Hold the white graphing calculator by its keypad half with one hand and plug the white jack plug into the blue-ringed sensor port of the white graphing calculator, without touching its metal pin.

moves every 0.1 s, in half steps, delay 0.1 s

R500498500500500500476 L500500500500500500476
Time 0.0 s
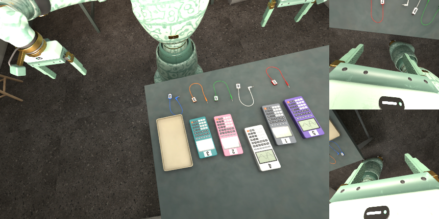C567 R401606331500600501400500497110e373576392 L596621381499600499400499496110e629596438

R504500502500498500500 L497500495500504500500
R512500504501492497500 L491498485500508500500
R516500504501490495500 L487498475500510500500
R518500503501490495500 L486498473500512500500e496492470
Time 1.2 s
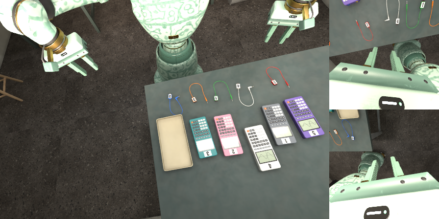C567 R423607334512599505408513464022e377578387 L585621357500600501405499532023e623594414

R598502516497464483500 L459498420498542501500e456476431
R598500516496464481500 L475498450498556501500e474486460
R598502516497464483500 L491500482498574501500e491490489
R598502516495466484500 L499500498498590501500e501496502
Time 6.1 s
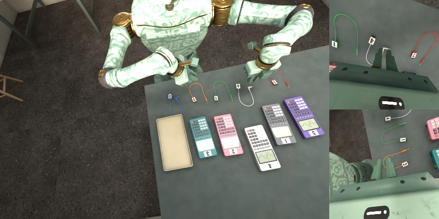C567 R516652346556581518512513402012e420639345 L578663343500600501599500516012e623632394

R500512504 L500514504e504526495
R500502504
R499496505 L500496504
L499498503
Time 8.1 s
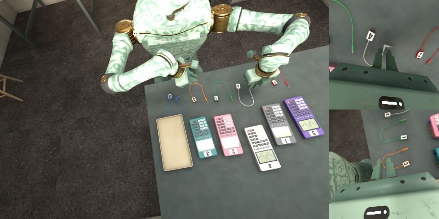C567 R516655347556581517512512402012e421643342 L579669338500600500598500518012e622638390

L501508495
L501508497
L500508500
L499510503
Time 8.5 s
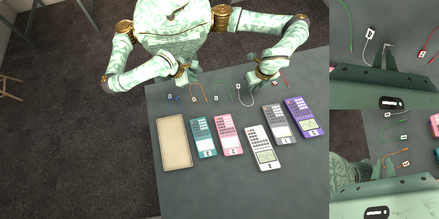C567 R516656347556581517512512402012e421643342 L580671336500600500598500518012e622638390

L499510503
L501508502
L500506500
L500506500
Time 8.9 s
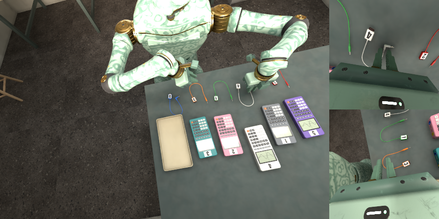C567 R516656347556581517512512402012e421643342 L580673336500600500598500518012e623640390

L498504501
L499504503
L501506502
L501506502
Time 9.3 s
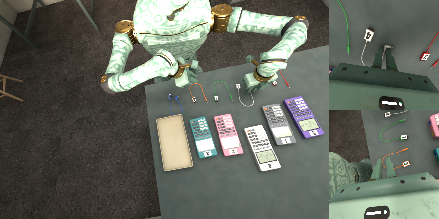C567 R516656347556581517512512402012e421643342 L580674336501600500598499518012e623640390

L500498500
hold
hold
hold
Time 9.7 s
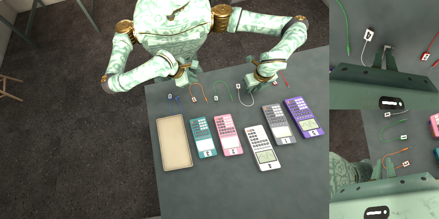C567 R516656346556581517512512402012e421643342 L580674336500600500598500518012e623640390

hold
hold
L499498505
L499498510500500500488
hold
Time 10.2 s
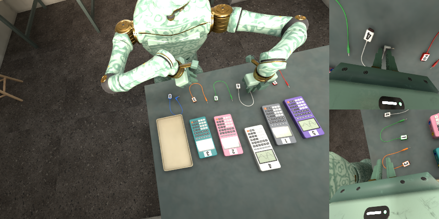C567 R516656347556581517512512402012e421643342 L580674337501600500598499518012e623640391

hold
hold
L499498503500498500500
L500490507498490501500
L502482511498480501500
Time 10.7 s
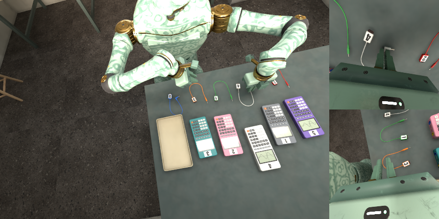C567 R516656347556581517512512402012e421643342 L580674338500600500598500520004e623640391

L500478516500470500500
L500478519502464499500
L500482519500462500500
L498486520500460500500
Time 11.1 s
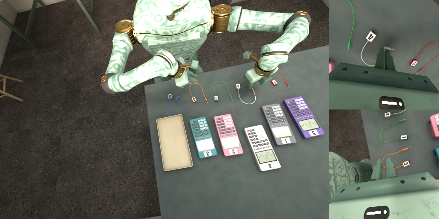C567 R516656347556581517512512402012e421643342 L580670341500600500591500541004e624638393

L496490521500460500500
L496492521500462500500
L495496522500462500500
L492498521502460499500
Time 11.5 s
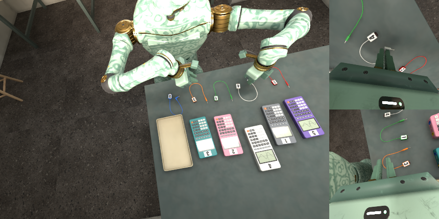C567 R516656347556581517512512402012e421643342 L579668345500600500575500566004e625636396

L491498520500462500500
L491498520500462500500
L489498521500460500500
L488498519500460500500
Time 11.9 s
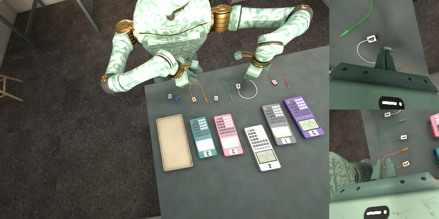C567 R516656347556581517512512402012e421643342 L577668349500600500553500585004e625635398

L485500518500462500500
L484500516500462500500
L484502516500462500500
L483506518501462502500
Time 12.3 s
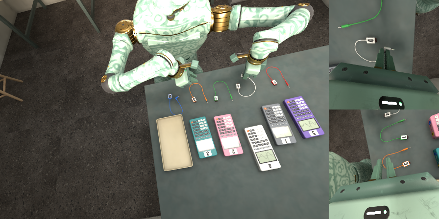C567 R516656347556581517512512402012e421643342 L574668352500600500526500597004e625634399

L481508516501460502500
L482510513500460500500
L479512512500462500500
L479514512500462500500
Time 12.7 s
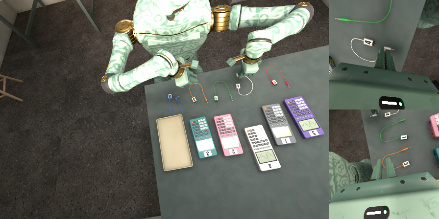C567 R516656347556581517512512402012e421643342 L570671355500600500497500600004e625633399

L481512511500462500500
L482510509500466500500
L487508506500480500500
L495506503
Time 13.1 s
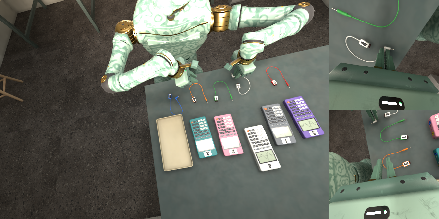C567 R516656347556581517512512402012e421643342 L566673357500600501471499596004e625632398

hold
L501500502
hold
hold
L498498501500500500510
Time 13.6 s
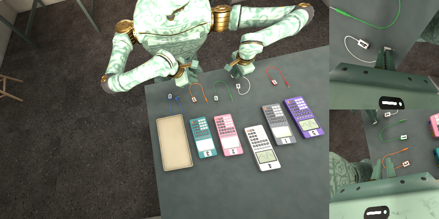C567 R516656347556581517512512402012e421643342 L566674357500600500471500596004e625633398

L498498501500500500507
hold
L501500502
L501498502
